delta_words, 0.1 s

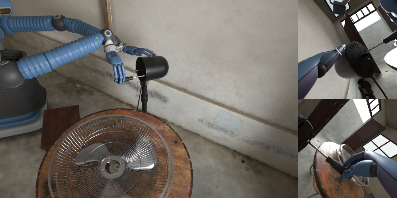R -125 758 850, 7 94 -33, 45 -33 -83, 20, tips 13 29 144, 25 63 144, 7 64 144, -10 48 135. L -21 811 1045, 51 68 -52, -72 67 17, 22, tips 62 -120 84, 30 -155 117, -16 -158 124, -23 -147 123. Camera 1616, 3 73 68, 100 -5 0

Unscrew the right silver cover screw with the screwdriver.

R right 4 down 2 away 2 tipaway 0 close 15t504525497i496479491m499487494r500501500 L left 10 down 21 near 10 tipnear 1 tipleft 7 close 15t500499500i500526518m496519512r507516510
